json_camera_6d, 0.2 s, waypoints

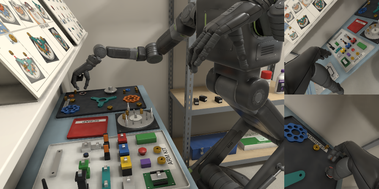R -333 -40 1179, -5 93 35, -96 5 -28, 23, tips 15 28 124, 23 66 125, 6 66 125, -10 40 66, -22 39 60. L 177 -69 500, 5 92 38, 100 -3 -4, 96, tips 15 12 123, 21 -106 124, 4 -106 125, -13 -107 122, -28 -104 102. Base. Camera 1185, -4 -93 -38
{"right": {"position": [-0.333, -0.040, 1.179], "rotation": [0.278, 0.354, -0.893, -0.959, 0.050, -0.279], "gripper": 0.023, "thumb": [0.015, 0.028, 0.124], "index": [0.023, 0.066, 0.125], "middle": [0.006, 0.066, 0.125], "ring": [-0.010, 0.040, 0.066], "little": [-0.022, 0.039, 0.060]}, "left": {"position": [0.177, -0.069, 0.500], "rotation": [0.027, -0.379, 0.925, 0.998, -0.034, -0.043], "gripper": 0.096, "thumb": [0.015, 0.012, 0.123], "index": [0.021, -0.106, 0.124], "middle": [0.004, -0.106, 0.125], "ring": [-0.013, -0.107, 0.122], "little": [-0.028, -0.104, 0.102]}, "base": [0.000, 0.000, 0.000]}

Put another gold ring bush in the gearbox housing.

{"right": {"position": [-0.384, -0.044, 1.232], "rotation": [0.295, 0.358, -0.886, -0.952, 0.034, -0.304], "gripper": 0.023, "thumb": [0.015, 0.027, 0.124], "index": [0.024, 0.065, 0.125], "middle": [0.006, 0.066, 0.125], "ring": [-0.010, 0.040, 0.065], "little": [-0.021, 0.040, 0.059]}, "left": {"position": [0.177, -0.069, 0.500], "rotation": [0.027, -0.379, 0.925, 0.998, -0.035, -0.044], "gripper": 0.096, "thumb": [0.015, 0.012, 0.123], "index": [0.021, -0.106, 0.124], "middle": [0.004, -0.106, 0.125], "ring": [-0.013, -0.107, 0.122], "little": [-0.028, -0.104, 0.102]}, "base": [0.000, 0.000, 0.000]}
